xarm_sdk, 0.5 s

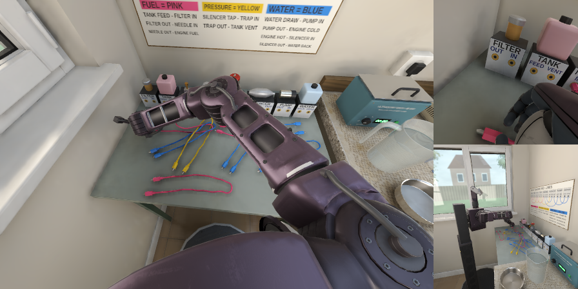R 604 116 22, 20 35 -91, 87 -49 0, 5, tips 15 27 90, 15 52 92, 5 36 62, -8 34 56, -18 32 50. Base. Head -18 56. Camera 119 -23 528, 53 -17 -83, -31 -95 0
arm.set_servo_cartesian([604.4, 116.0, 21.8, -179.9, -23.9, 60.7])
arm.set_gripper_position(52)
arm.move_thumb(14.6, 26.7, 90.2)
arm.move_index(14.8, 52.2, 91.9)
arm.move_middle(5.4, 36.2, 62.0)
arm.move_ring(-8.2, 33.6, 55.6)
arm.move_little(-17.6, 32.4, 50.3)
base.move(0.0, 0.0, 0.0)
head.move(-17.8, 56.2)

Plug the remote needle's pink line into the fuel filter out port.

arm.set_servo_cartesian([608.0, 122.5, -4.1, -180.4, -24.0, 60.3])
arm.move_thumb(14.5, 26.1, 90.4)
arm.move_index(14.7, 52.0, 91.8)
arm.move_middle(5.4, 36.2, 62.1)
arm.move_ring(-8.3, 33.8, 55.1)
arm.move_little(-17.4, 32.3, 50.4)
